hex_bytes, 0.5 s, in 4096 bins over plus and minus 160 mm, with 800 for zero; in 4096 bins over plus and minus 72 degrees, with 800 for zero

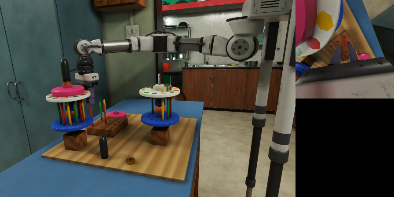R -260 208 797, 1 100 0, -75 0 66, 24. Base. Camera 1172, -1 25 97, 100 4 0

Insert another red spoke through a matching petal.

80C7F78CE800800800C8A800800800
